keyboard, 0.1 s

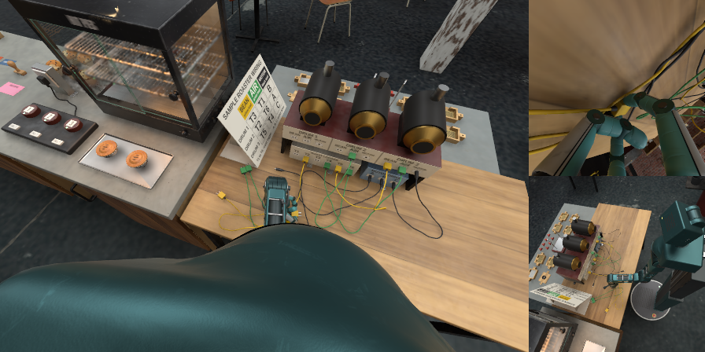R 110 843 307, 57 82 -3, 82 -57 -5, 30, tips 0 29 107, 17 10 151, -19 11 152. Base. Head 19 60. Camera 851, 0 87 50, 100 0 0

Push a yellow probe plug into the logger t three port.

> r3 x14
